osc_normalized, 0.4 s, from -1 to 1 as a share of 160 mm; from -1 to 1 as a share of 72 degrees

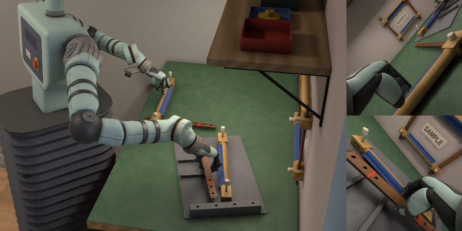R 293 -567 57, 4 8 -100, 90 -44 0, 17, tips 12 25 104, 20 54 105, 5 55 105. L 423 -49 52, 16 -20 -97, -61 75 -26, 0, tips 18 -36 68, 15 -38 104, 5 -37 63. Base. Camera -465 -1657 1084, 43 73 -53, 86 -51 -1

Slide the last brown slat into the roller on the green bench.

[0.059, 0.081, 0.340, -0.002, -0.003, 0.024, 0.94, 0.000, 0.000, 0.000, 0.000, 0.000, 0.000, 0.000, 0.000, 0.000, 0.000, 0.000, 0.000, 0.000, 0.000, 0.000, 1.00, 0.000, 0.000, 0.000, 0.000, 0.000, 0.000, 0.000, 0.000, 0.000, 0.000, 0.000, 0.000]
